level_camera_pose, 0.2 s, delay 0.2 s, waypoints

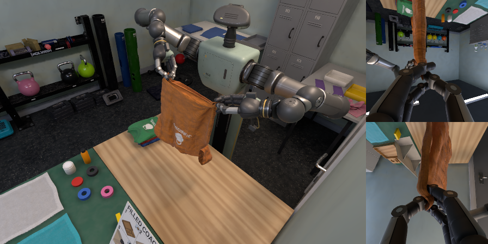R -51 455 812, 25 61 -75, 86 23 47, 0, tips 0 -3 143, 23 -4 143, 0 12 150, -23 -6 143. L 150 451 611, -82 30 48, -52 -8 -85, 0, tips 0 1 143, 23 8 143, 0 -15 151, -23 8 143. Base. Camera 1824, 2 66 75, 100 -3 0
R487614453525561425586523547000t500500500i500500500m500500500r500500500 L537613403418530548448492415000t500500500i500500500m500500500r500500500 B500500500

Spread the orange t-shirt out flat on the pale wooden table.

Rt500510495i500499499m500482492 L537613403418530548447492415000t500492495m500519492
